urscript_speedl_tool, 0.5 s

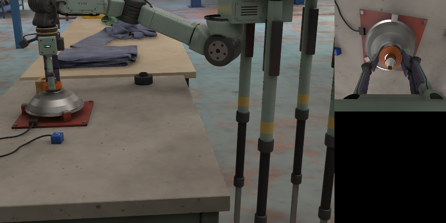R -368 372 1345, 0 100 0, -18 0 98, 56. Base. Camera 484, -1 33 94, 100 2 0

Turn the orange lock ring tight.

speedl(in_tool([0.001, 0.001, 0.001, 0.00, 0.01, 2.03]), a=5)
rq_move(154)
set_base([0.000, 0.000, 0.000])
